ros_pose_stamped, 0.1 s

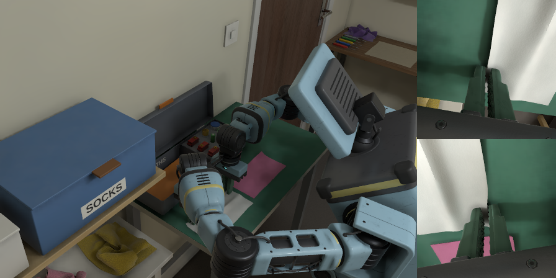R 518 55 15, -3 1 -100, 97 -22 -3, 8. L 562 228 14, -3 2 -100, -97 23 4, 5. Base. Camera 201 1046 966, 30 -75 -59, -91 -41 6
right_pose: {position: {x: 0.5176, y: 0.0546, z: 0.0150}, orientation: {x: -0.781, y: -0.624, z: 0.009, w: 0.012}}
right_gripper: {position: 0.0082}
left_pose: {position: {x: 0.5618, y: 0.2285, z: 0.0137}, orientation: {x: 0.619, y: -0.785, z: -0.017, w: 0.008}}
left_gripper: {position: 0.0055}
base: {forward: 0.0000, left: 0.0000, turn_left: 0.000}

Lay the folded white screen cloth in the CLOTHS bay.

right_pose: {position: {x: 0.5145, y: 0.0556, z: 0.0130}, orientation: {x: -0.781, y: -0.624, z: 0.009, w: 0.012}}
right_gripper: {position: 0.0052}
left_pose: {position: {x: 0.5588, y: 0.2289, z: 0.0128}, orientation: {x: 0.619, y: -0.785, z: -0.018, w: 0.009}}
left_gripper: {position: 0.0025}
